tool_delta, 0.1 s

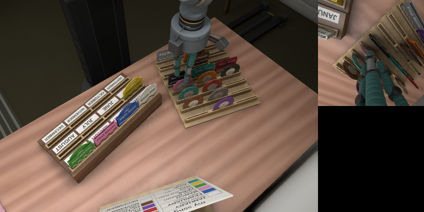R 80 663 548, -1 100 1, -35 -1 94, 26. Base. Camera 764, 0 84 54, 100 0 0

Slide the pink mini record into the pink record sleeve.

R500499501500500500500
